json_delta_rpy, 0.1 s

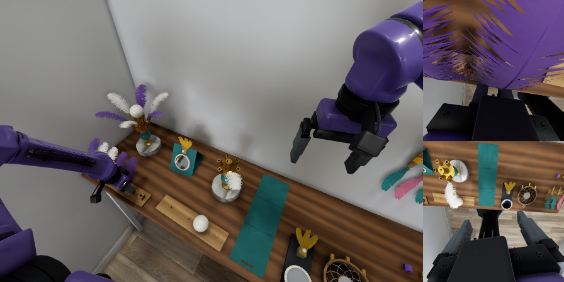R 401 -138 447, 0 0 -100, 0 -100 0, 94. L 413 443 53, 16 -4 -99, -25 -97 0, 23. Base. Camera 128 20 741, 66 17 -73, 24 -97 0

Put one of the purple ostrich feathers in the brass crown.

{"left": {"position": {"x": 0.0, "y": -0.2, "z": -0.3}, "grip": 0.23}}
